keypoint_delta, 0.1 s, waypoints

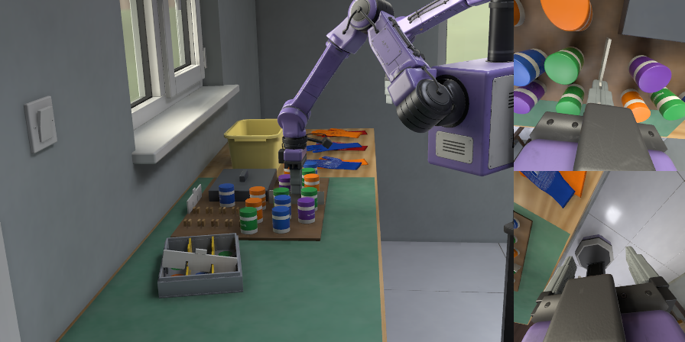R 448 363 2032, 0 100 0, 83 0 56, 94. L 84 550 1709, 0 100 0, 22 0 98, 3. Base. Camera 604, -1 28 96, 100 5 0

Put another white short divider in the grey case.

R500500500 L500460500499500495501500504 B500500500
